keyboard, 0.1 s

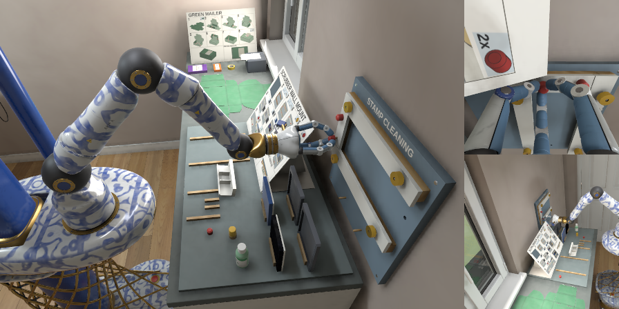R 248 530 633, 100 0 7, 4 -87 -50, 11, tips 0 -12 146, 14 8 145, -11 7 146. Base. Camera 801, -3 67 74, 100 4 0

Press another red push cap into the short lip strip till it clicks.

> d1 r1 w1 x11 index 0 0 1
